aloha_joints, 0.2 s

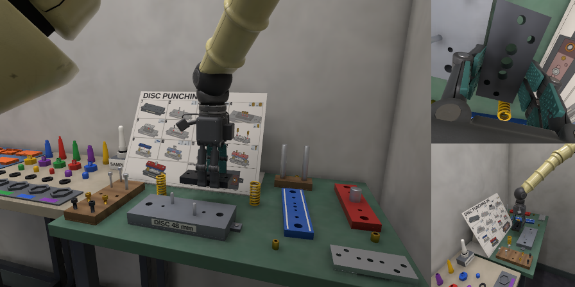R joints 152 40 10 118 -56 -50 -45, 629 -370 880, 0 0 -100, 98 -21 0, 56. Torso joints 521. Base. Camera 21 -429 1114, 97 8 -24, 8 -100 0
[2.647, 0.693, 0.168, 2.059, -0.979, -0.865, -0.791, 0.50, 0.521, 0.000, 0.000, 0.000]

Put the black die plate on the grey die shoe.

[2.716, 0.683, 0.147, 2.152, -0.983, -0.851, -0.740, 0.41, 0.521, 0.000, 0.000, 0.000]
